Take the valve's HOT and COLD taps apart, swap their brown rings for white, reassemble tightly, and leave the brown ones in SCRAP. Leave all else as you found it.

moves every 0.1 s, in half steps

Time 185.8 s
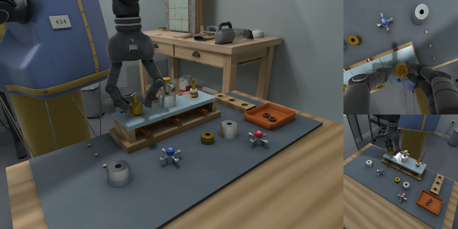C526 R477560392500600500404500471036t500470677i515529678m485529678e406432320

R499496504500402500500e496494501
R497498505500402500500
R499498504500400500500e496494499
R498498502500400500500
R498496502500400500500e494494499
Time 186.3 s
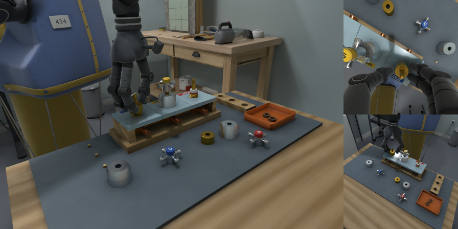C526 R476560392500600500463500407036t500470677i515529678m485529678e406430322

R497498503500400500500
R498498502500400500500e494496499
R498500502500402500500
R498502502500402500500e496498499
R499504504502408500500
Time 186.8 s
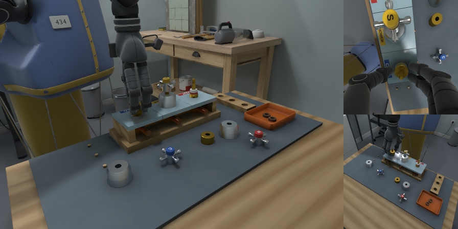C526 R476560392500600500549500413036t500470677i515529678m485529678e406429322

R498504502502420500500t500502500i500499500m500498500e496500499
R498502502500448500500t500505500i500495500m500495500
R498500502498478500500
Rt500505500m500495500
R498498502500500500500t500499500i500495500m500499500
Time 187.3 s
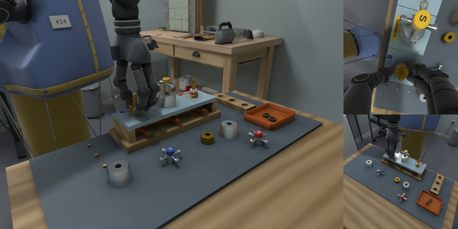C526 R476561392500600500573500432028t500474677i515524678m485525678e407428323

Rt500499500
Rt500502499i500499500m500498499
Rt500513496i500493497m500490497
Rt500521493i500487495m500485495
R501496504500520500500t500520493i500486495m500485495
R501496504500550500500i500486495m500485495
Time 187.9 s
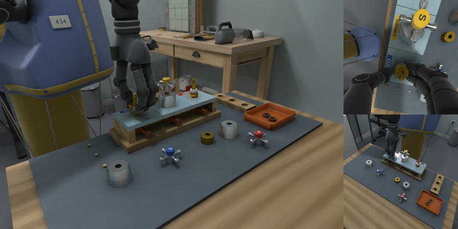C526 R476561392500600501570501429025t500476676i515522678m485523678e406428323

R501496504500576500500t500519493i500485495m500484495e496510493
R501496504500590500500t500522491i500483494m500482494
R501496504498596500500t500525490i500481493m500480493e499510494
R500496502498600500500t500526489i500480492m500478492
R501496504500600500500e494510493
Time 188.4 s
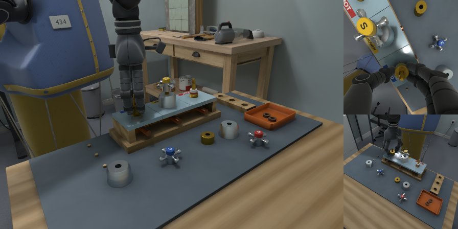C526 R476561392500600500499500400024t500477676i515522678m485523678e407430322

R500496502500600500500
R500496502500600500500e496510493
R500496502500600500500
R500496502498600500500e496510493
R498496502498600500500
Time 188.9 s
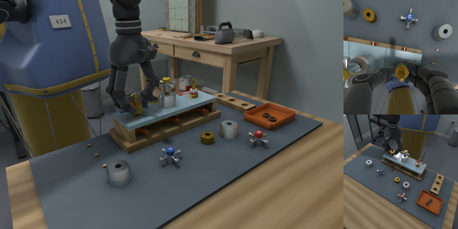C526 R476561392500600501421500439024t500477676i515522677m485523678e407432321

R499496504498600500500e497510495
R499496504500600500500
R499496504500600500500e494510493
R499496504500600500500
R499496504500598500500e497508495
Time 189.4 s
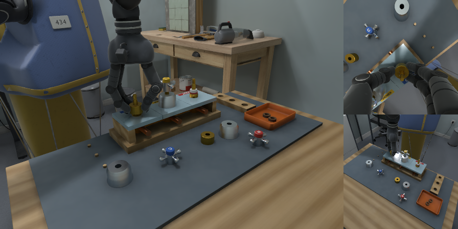C526 R476561391500600501403500525024t500476676i515522677m485523678e406435319

R499496504500598500500
R499496504498600500500e499510494
R499496506500600500500
R499496506500600500500e497510495
R499496506500600500500
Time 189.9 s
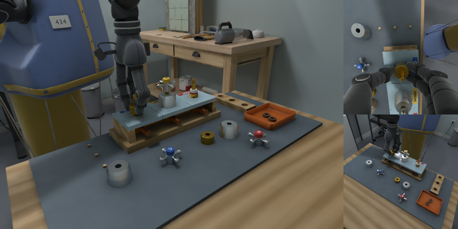C526 R476561391500600501459500591024t500476676i515522677m485523678e406437318

R501496506500600500500e497508497
R501496506500600500500
R501496506500600500500e494510493
R501496506500598500500
R501496506500598500500e494510493
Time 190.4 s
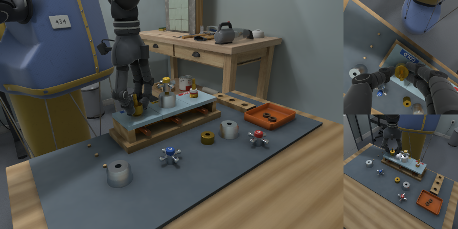C526 R475561391500600500545500589024t500476676i515522677m485522678e406438318

R501496506500600500500
R501496506500600500500e494510493
R501496506500600500500
R501496506500598498500e495510495
R503496503500590498500
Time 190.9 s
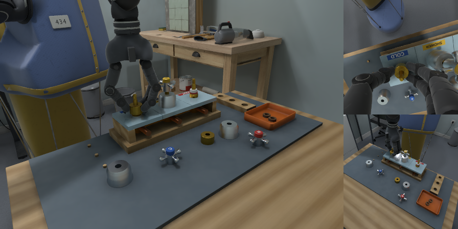C526 R475562391500600500598500520024t500476676i515522677m485523678e406440317

R503496503500576500500
R503496503500548500500
Re496500499
hold
hold
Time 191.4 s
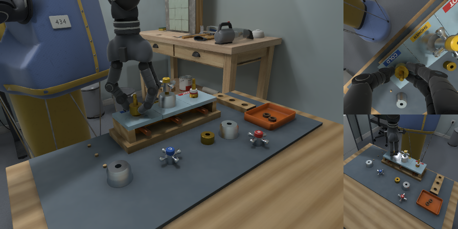C526 R475562392500600500599500483024t500476676i515522677m485523678e407441317

Rt500521491i500485495m500483494
Rt500508497i500494498m500494498
Rt500499500i500501500m500501500
Rt500498500i500502500m500502500
Rt500498500i500503500m500503500
Rt500497500i500504500m500504500
Rt500497500i500505500m500504500
hold
